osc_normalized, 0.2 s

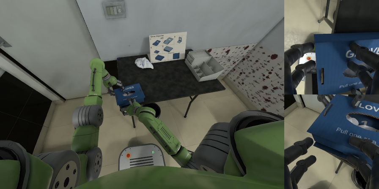R 433 65 789, 62 48 -62, 61 -79 0, 60, tips 19 -39 147, 18 38 147, -18 36 147, -18 -38 147. L 570 133 791, -6 -27 -96, 23 -94 25, 60, tips 18 38 147, 18 -38 147, -18 -38 147, -18 38 147. Base. Head -7 56. Camera 101 -8 1408, 55 -7 -83, -12 -99 0

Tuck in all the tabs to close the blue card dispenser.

[0.004, 0.004, 0.001, 0.000, 0.000, 0.000, 0.03, 0.000, 0.000, 0.000, 0.000, 0.000, 0.000, 0.000, 0.000, 0.000, 0.000, 0.000, 0.000, 0.000, 0.000, 0.000, 0.000, 0.000, 0.000, 0.10, 0.000, 0.002, -0.008, 0.000, 0.000, 0.000, 0.000, 0.000, 0.000, 0.000, 0.000, 0.000, 0.000, 0.000, 0.000, 0.000, 0.000]
